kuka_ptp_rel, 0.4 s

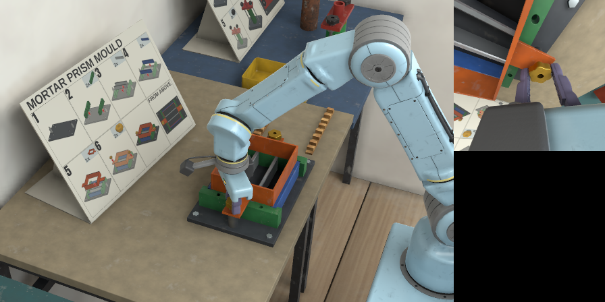R joints -21 25 -11 112 -7 51 133, 506 98 879, 0 0 -100, -64 77 0, 32. Torso joints 414. Camera 102 1130 1893, 29 -72 -63, -92 -39 2

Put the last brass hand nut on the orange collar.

PTP_REL {A1 -1.60, A2 -0.15, A3 -2.46, A4 0.73, A5 1.82, A6 -0.74, A7 8.14}
GRIP(42.1)
